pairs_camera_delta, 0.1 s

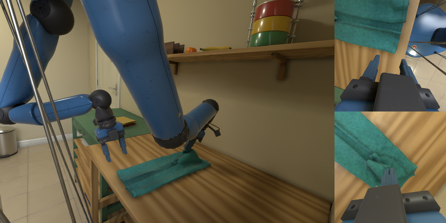R 100 172 757, -38 85 38, 3 -39 92, 2. L -202 170 620, 17 95 28, -77 30 -56, 56. Base. Camera 397, 8 -98 -21

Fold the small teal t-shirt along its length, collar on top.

R: position x=+0 y=+1 z=+0 grip=+3 | L: position x=+0 y=+1 z=+0 | base forward=+0 left=+0 turn_left=+0.0
